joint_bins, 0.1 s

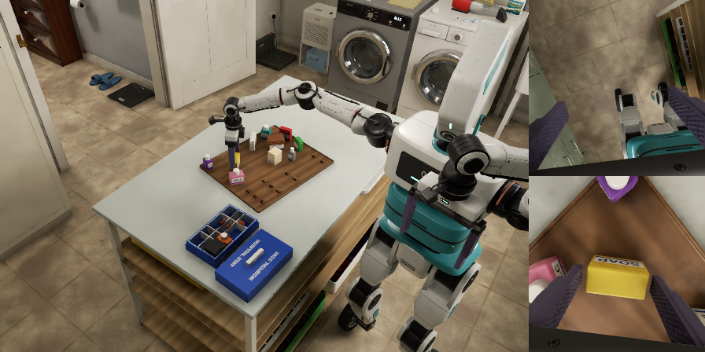R joints 57 92 -86 44 -68 71 -2, 227 -785 56, 0 0 -100, -76 -65 0, 87. L joints 154 22 -126 79 -34 100 -138, 412 156 483, 0 0 -100, 0 -100 0, 128. Torso joints 387. Base. Camera 1139 378 1259, -51 -55 -66, -74 67 1

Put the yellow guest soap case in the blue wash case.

128 128 128 127 128 128 128 94 128 128 128 128 128 128 128 255 128 128 128 128
